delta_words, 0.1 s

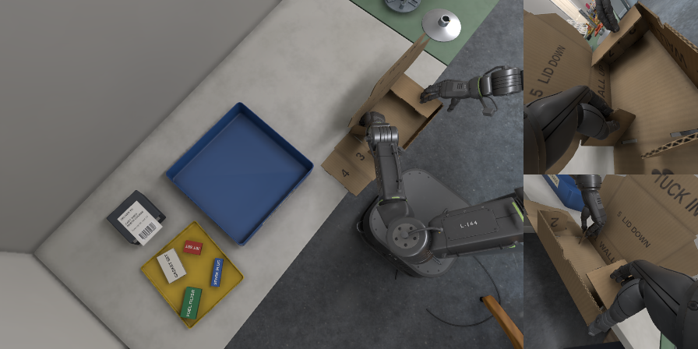R 569 1060 523, -10 99 -3, -94 -8 32, 81, tips 12 -7 104, 18 86 105, 2 88 105, -11 86 102, -23 82 89. L 356 1100 452, -15 99 6, -34 0 -94, 0, tips 13 -33 103, 17 -43 106, 4 -42 103, -10 -40 102, -20 -40 92. Base. Camera 1986, 1 96 26, 100 -1 0

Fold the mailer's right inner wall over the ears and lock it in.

R left 1 up 3 away 8 tipnear 3 ccw 10 tipright 7 close 3t500500500i500500500m502494501r500500500l500502499 L right 1 down 7 near 1 tipnear 1 tipright 1 open 1t504474487i499519491m500505498r500502499l493500500 B500500500
